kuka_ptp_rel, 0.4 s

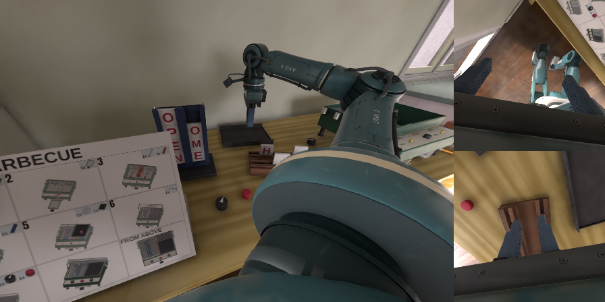R joints 4 102 8 93 -77 101 -34, 359 -525 947, 0 1 -100, 63 -78 -1, 25. L joints 154 59 -110 107 -48 115 -128, 309 288 1110, 0 1 -100, 0 -100 -1, 110. Torso joints 249. Base. Head -50 36. Camera 86 -67 1193, 52 -62 -59, -77 -64 0

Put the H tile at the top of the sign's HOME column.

R: PTP_REL {A1 6.03, A2 -6.08, A3 -1.70, A4 0.23, A5 -5.82, A6 4.79, A7 0.31}
L: PTP_REL {A1 0.07, A2 -0.12, A3 0.04, A4 -0.19, A5 0.08, A6 0.11, A7 -0.02}
SET_torso({t1 -1.1})
